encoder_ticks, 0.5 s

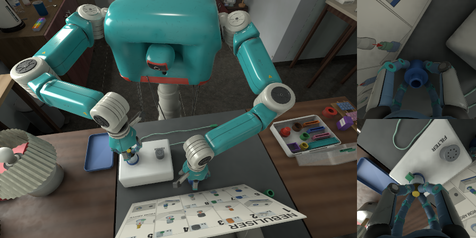R joints 82 31 -67 88 85 -95 58, 474 -75 151, 0 -1 -100, 97 23 0, 13, tips 0 -14 121, 13 0 121, 0 12 121, -13 0 121. L joints 68 36 -70 83 -106 84 -27, 501 154 26, 1 1 -100, 7 -100 -1, 41, tips 0 26 123, 27 0 124, 0 -28 123, -27 0 124. Torso joints 437. Base. Camera 738 112 696, -60 -4 -80, -8 100 0
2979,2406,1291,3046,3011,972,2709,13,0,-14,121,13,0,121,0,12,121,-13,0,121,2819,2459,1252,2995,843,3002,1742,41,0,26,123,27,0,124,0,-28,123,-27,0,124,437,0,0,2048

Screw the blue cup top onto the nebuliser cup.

2978,2519,1320,3195,2997,958,2711,24,0,-20,122,20,0,122,0,19,122,-20,0,122,2823,2461,1253,3000,846,3007,1744,22,0,-6,103,-16,0,92,0,16,92,16,0,91,437,0,0,2048
